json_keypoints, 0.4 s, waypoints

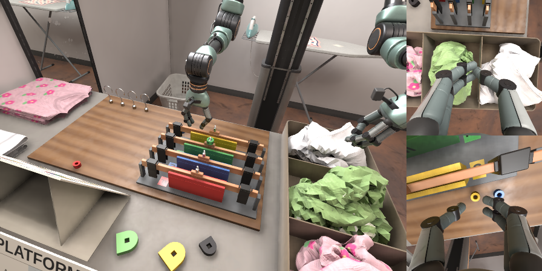R 491 -292 898, 0 0 -100, -17 -99 0, 30, tips 0 -24 146, 12 23 147, -12 23 147. L 587 181 1046, 1 -42 -91, -100 0 -1, 0, tips 0 6 144, 12 -3 146, -12 -3 146. Base. Camera 1125 -103 1397, -74 -18 -64, -29 95 6
{"right": {"points": [491.3, -292.2, 1018.2, 495.7, -267.6, 898.2, 487.2, -317.1, 898.2], "thumb": [0.0, -24.3, 145.8], "index": [11.5, 22.8, 147.1], "middle": [-11.5, 23.1, 146.6]}, "left": {"points": [586.4, 231.2, 1155.2, 577.0, 180.9, 1046.2, 597.0, 180.9, 1046.3], "thumb": [0.0, 5.7, 144.0], "index": [11.5, -3.1, 146.2], "middle": [-11.5, -3.3, 146.0]}, "base": [0.0, 0.0, 0.000]}

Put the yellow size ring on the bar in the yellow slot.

{"right": {"points": [491.0, -292.0, 984.4, 495.4, -267.3, 864.4, 486.9, -316.9, 864.4], "thumb": [0.0, -24.5, 145.7], "index": [11.5, 22.9, 147.0], "middle": [-11.5, 23.2, 146.5]}, "left": {"points": [586.7, 231.1, 1155.1, 577.2, 180.8, 1046.1, 597.2, 180.9, 1046.2], "thumb": [0.0, 5.4, 143.5], "index": [11.5, -2.1, 145.8], "middle": [-11.5, -2.1, 145.5]}, "base": [-0.1, 0.1, 0.000]}
